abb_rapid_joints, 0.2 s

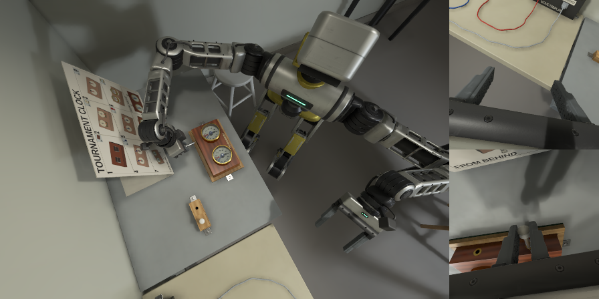R joints 110 51 -108 85 -61 96 61, 444 -266 846, -25 17 -95, -46 -89 -4, 16. L joints 100 88 -77 134 -109 63 43, 444 296 954, 81 -13 -58, -17 -99 0, 87. Torso joints 226. Base. Camera 591 1 1578, -29 -17 -94, -55 83 2
T_ROB_R: MoveAbsJ [110.2,50.6,-107.8,85.2,-60.8,96.2,60.5], vmax, fine, tool0;
T_ROB_R: g_MoveTo 16.3;
T_ROB_L: MoveAbsJ [100.3,87.6,-77.4,134.1,-109.0,63.3,42.9], vmax, fine, tool0;
T_ROB_L: g_MoveTo 87.2;
Set_torso [226.4];
Set_base [0.0,0.0,0.0];

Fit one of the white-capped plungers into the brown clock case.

T_ROB_R: MoveAbsJ [108.6,49.5,-108.6,83.1,-59.7,97.3,61.9], vmax, fine, tool0;
T_ROB_R: g_MoveTo 9.7;
